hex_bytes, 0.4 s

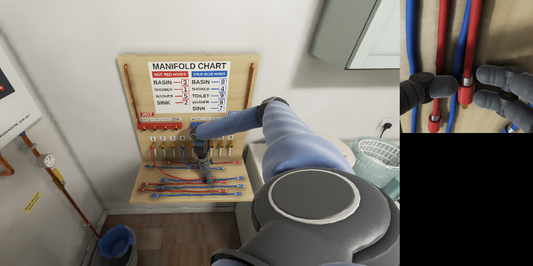R 59 960 777, 22 97 -3, -18 7 98, 18, tips 0 -21 157, 15 20 159, -15 20 159. Base. Head -48 37. Camera 967, 0 60 80, 100 0 0

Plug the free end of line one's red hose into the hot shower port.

801800807800800800E358008307FF8007BB7F68007C67FD800800800800800
